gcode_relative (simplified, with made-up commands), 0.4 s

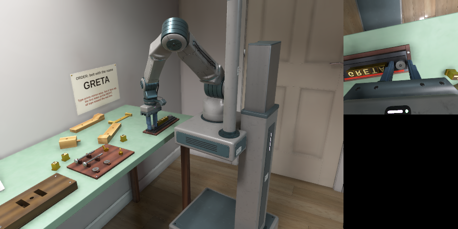R 335 187 36, 0 0 -100, -3 100 0, 35. Base. Camera -496 1050 545, 59 -73 -35, -79 -62 -4

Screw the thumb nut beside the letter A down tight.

G91 G1 X-0.6 Y0.1 Z0.4 A-0.1 B0.0 C47.8 S35.0
